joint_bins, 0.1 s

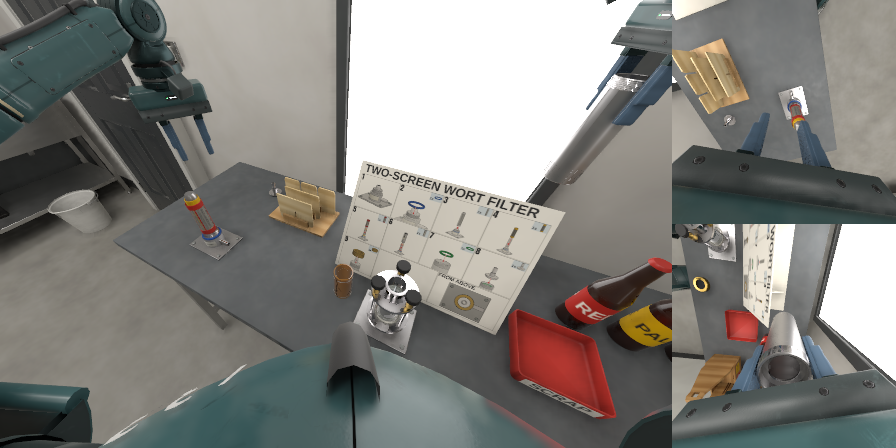R joints 131 47 -114 62 -70 109 -74, 504 -403 433, 0 -1 -100, 100 -7 0, 51. L joints 101 45 -82 72 92 -108 63, 540 321 328, 0 0 -100, -59 81 0, 40. Torso joints 420. Base. Head 3 45. Camera 111 4 551, 71 4 -70, 5 -100 0

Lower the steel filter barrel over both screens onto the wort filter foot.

127 126 132 137 131 127 126 95 128 128 128 128 128 128 128 94 128 128 128 128 128 128
